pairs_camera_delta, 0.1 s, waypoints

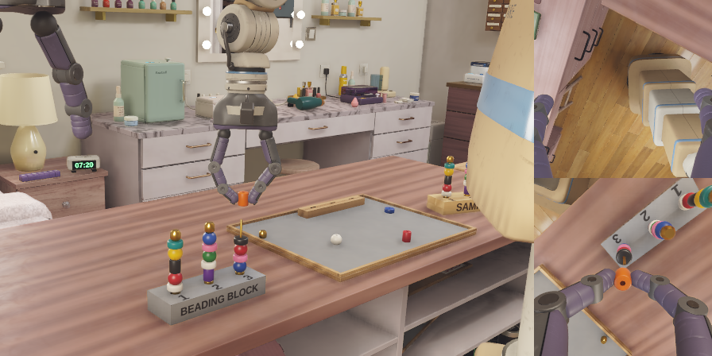R -35 23 937, -3 99 16, -100 -3 -2, 11, tips 0 -14 145, 0 13 146. L -195 -33 514, -3 97 25, 36 -22 91, 126, tips 0 75 146, 0 -74 147. Base. Camera 410, 4 -97 -25

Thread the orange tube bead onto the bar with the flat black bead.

R: position x=-1 y=+0 z=+2 rotation rx=+0.0 ry=+0.1 rz=-0.3 grip=-11 thumb thumb_x=+0 thumb_y=+5 thumb_z=-2 index index_x=+0 index_y=-7 index_z=-3 | L: position x=+0 y=+0 z=+0 | base forward=+0 left=-1 turn_left=+0.0
